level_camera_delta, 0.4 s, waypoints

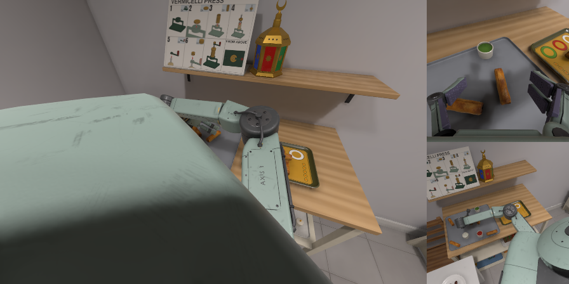R -22 432 597, 64 66 40, 59 -9 -80, 114. Base. Head 58 42. Camera 514, 0 67 74, 100 0 0

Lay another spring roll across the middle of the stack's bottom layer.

R423524541501516501500 B500500500
